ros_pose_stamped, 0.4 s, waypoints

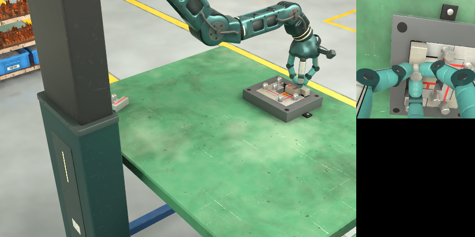R 598 -117 76, -2 -1 -100, -92 39 2, 10, tips 0 -13 152, 12 7 152, -11 6 152. Base. Camera -535 -999 806, 50 69 -53, 80 -60 -2
pose: {position: {x: 0.5979, y: -0.1167, z: 0.0763}, orientation: {x: 0.551, y: -0.834, z: 0.000, w: 0.014}}
gripper: {position: 0.0095}
thumb: {thumb_x: 0.0000, thumb_y: -0.0127, thumb_z: 0.1523}
index: {index_x: 0.0121, index_y: 0.0070, index_z: 0.1522}
middle: {middle_x: -0.0109, middle_y: 0.0063, middle_z: 0.1519}
base: {forward: 0.0000, left: 0.0000, turn_left: 0.000}

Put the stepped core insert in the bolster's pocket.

pose: {position: {x: 0.5979, y: -0.1174, z: 0.0672}, orientation: {x: 0.551, y: -0.834, z: -0.001, w: 0.013}}
gripper: {position: 0.0221}
thumb: {thumb_x: 0.0000, thumb_y: 0.0133, thumb_z: 0.1363}
index: {index_x: -0.0189, index_y: -0.0120, index_z: 0.1262}
middle: {middle_x: 0.0189, middle_y: -0.0116, middle_z: 0.1270}
base: {forward: -0.0001, left: 0.0000, turn_left: 0.000}
